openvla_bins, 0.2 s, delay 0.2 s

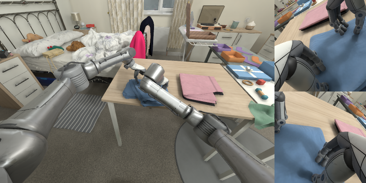R 140 -5 724, -3 71 70, 69 -49 53, 26, tips 15 29 134, 25 72 135, 6 71 135, -11 72 131. L 28 -75 806, 5 80 60, -98 16 -15, 27, tips 15 -29 134, 25 -72 135, 7 -72 135, -11 -72 132. Base. Camera 1254, 0 -76 -65

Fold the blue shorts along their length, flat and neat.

128 129 129 128 128 128 64 128 128 128 128 128 128 128 128 128 128 128 128 128 129 129 128 128 128 65 128 128 128 128 128 128 127 128 128 128 128 128 128 128 128
